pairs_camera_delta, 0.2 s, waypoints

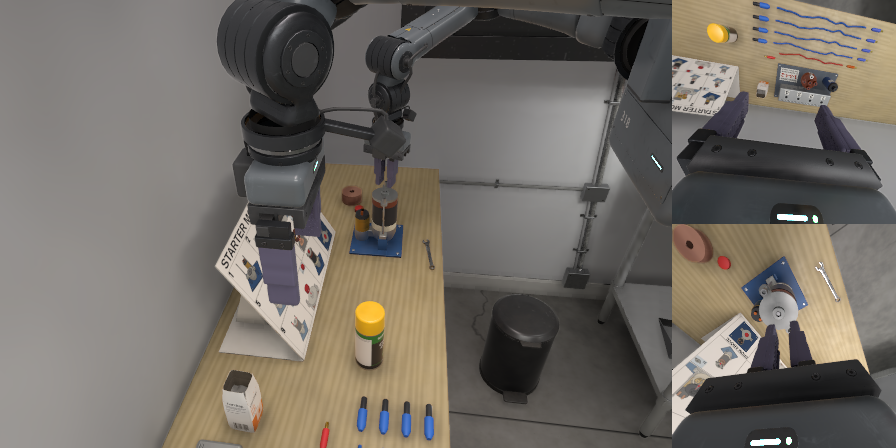R 118 -106 1126, 3 79 61, 87 27 -40, 19. L -40 33 486, 3 80 60, -17 60 -78, 94. Base. Camera 797, -3 -80 -60

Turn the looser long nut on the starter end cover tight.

R: position x=-2 y=+19 z=-10 rotation rx=-0.2 ry=-4.4 rz=-3.3 | L: position x=+0 y=+0 z=+0 | base forward=+0 left=+0 turn_left=+0.0
